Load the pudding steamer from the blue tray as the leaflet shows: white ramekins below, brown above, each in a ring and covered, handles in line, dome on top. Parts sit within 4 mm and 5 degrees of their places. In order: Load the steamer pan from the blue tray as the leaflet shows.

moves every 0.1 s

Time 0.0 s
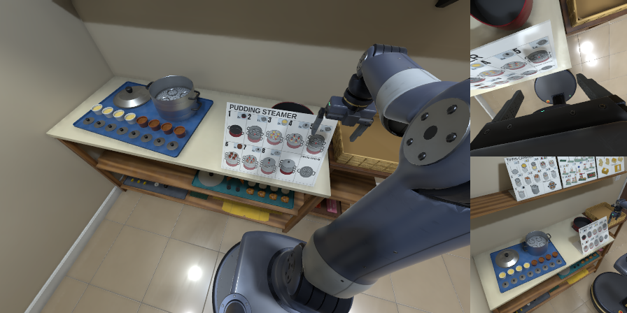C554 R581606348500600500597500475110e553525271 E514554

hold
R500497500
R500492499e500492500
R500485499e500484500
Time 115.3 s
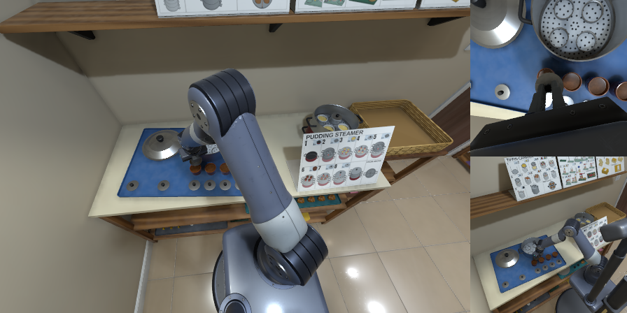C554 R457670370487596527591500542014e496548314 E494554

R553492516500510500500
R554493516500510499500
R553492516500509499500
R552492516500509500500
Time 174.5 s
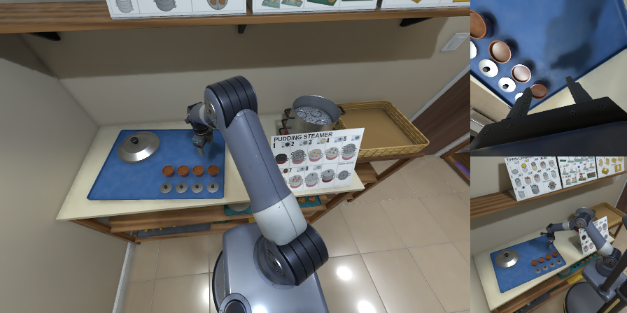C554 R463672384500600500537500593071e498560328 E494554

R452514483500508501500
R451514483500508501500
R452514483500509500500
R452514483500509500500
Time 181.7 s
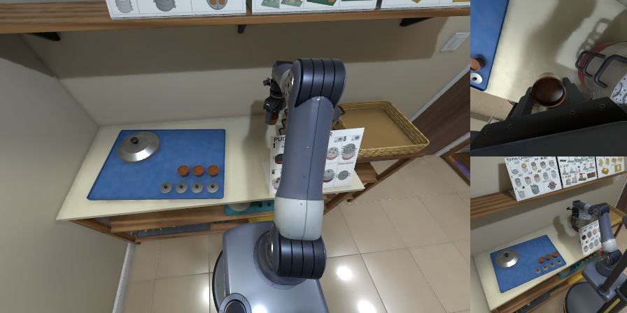C554 R548642408499600499570501571058e541550331 E494554

R549486514501501499500
R550486515501502499500
R548488514
R542492512
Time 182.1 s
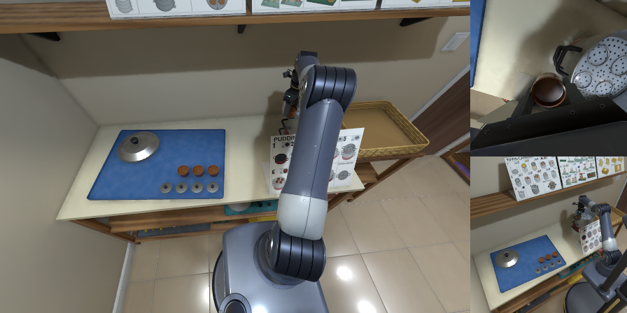C554 R569637415500600500572500570058e550556334 E494554

R533495509500501500500
R523497506
R515498503
R506499501
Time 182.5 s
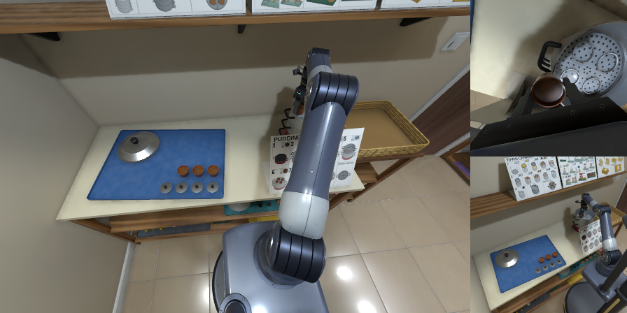C554 R578636417500600500572500569058e556561337 E494554

hold
R500498499
R500498499
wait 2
R499499499
hold
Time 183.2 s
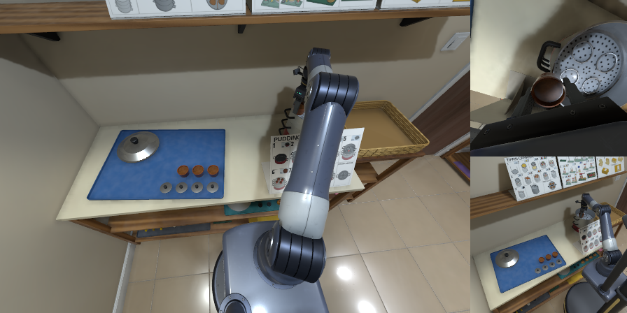C554 R578636418500600500572500569058e556561338 E494554

R499499498
hold
R500499499
hold
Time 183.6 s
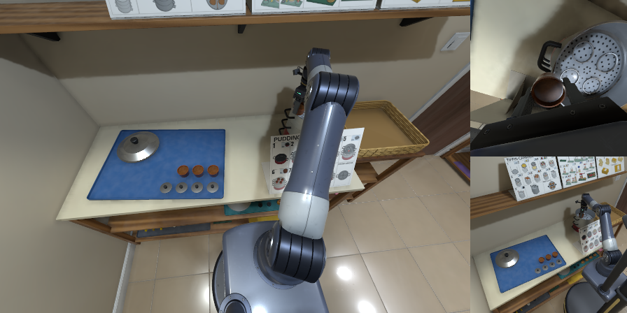C554 R578636417500600500572500569058e556561337 E494554

B500496500
B500485500
B500470500
B500457500
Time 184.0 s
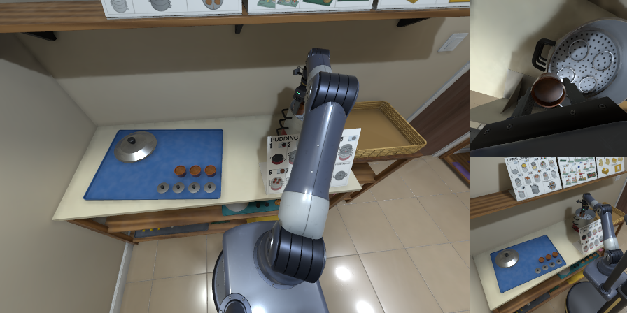C554 R578636417500600500572500569058e557561338 E494554

B501448500
B501444500
B500446500
B500453500
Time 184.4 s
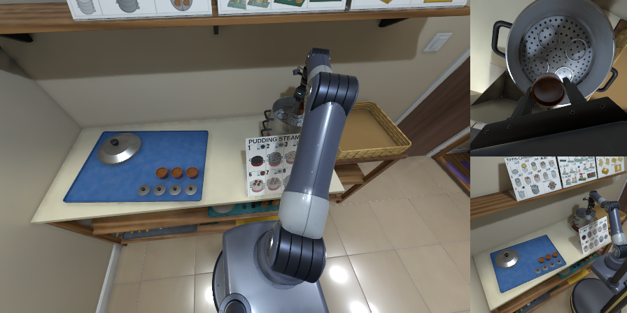C554 R578637417500600500572500569058e556561337 E494554

B500464500
B501478500
hold
hold
